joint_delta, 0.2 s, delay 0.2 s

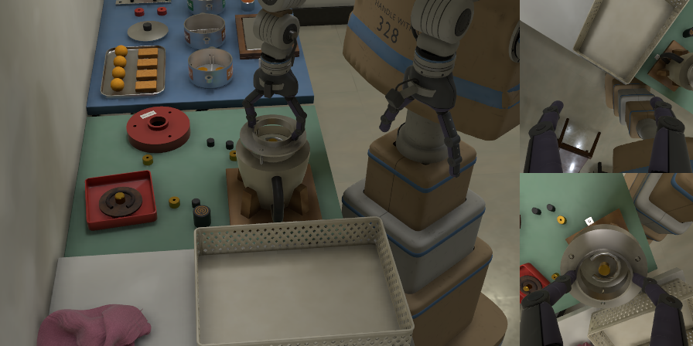R joints 114 15 -111 116 -67 13 73, 329 -141 202, 0 0 -100, -44 90 0, 80, tips 0 -52 146, 0 45 146. L joints 149 27 -119 114 -70 45 -98, 332 223 381, 0 0 -100, 0 -100 0, 126, tips 0 75 146, 0 -74 147. Torso joints 481. Base. Camera 1102 774 1103, -47 -59 -65, -78 63 0

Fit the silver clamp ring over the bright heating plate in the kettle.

R485501493501506480498485t500517500i500478497 B500500500
